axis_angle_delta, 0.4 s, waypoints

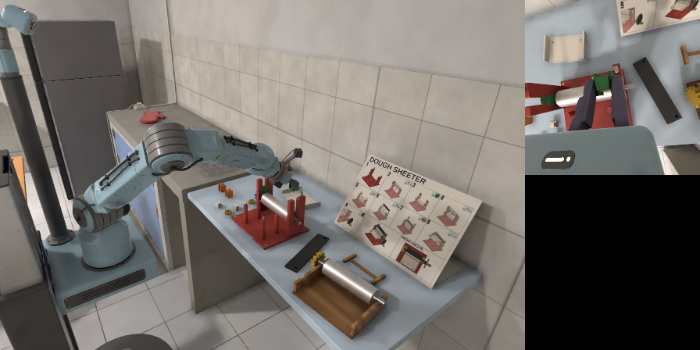R 652 -221 220, 76 -3 -65, -3 -100 1, 21. Base. Camera -29 -1004 752, 51 74 -44, 82 -57 1

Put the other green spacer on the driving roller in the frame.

position: -0.1 -1.5 -3.5; rotation: 0.17 -0.08 0.98 0.8; gripper: 0.0
base: 0.0 0.0 0.0
